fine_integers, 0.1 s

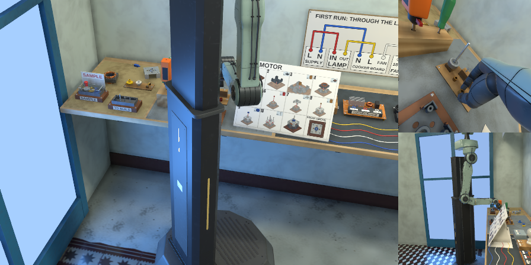R 178 374 56, 1 4 -100, 28 96 5, 2, tips 19 40 148, 22 69 150, 8 53 77, -13 51 68. Base. Camera -760 -1268 1183, 38 72 -58, 89 -46 1
17773,37380,5602,4398,31024,704,178,1935,4031,14837,2157,6902,15005,810,5335,7691,-1347,5051,6775,0,0,0

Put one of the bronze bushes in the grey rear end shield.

15551,34268,7294,4668,30981,702,0,2123,5308,14457,2353,5593,14517,808,5333,7670,-1345,5055,6760,36,0,0
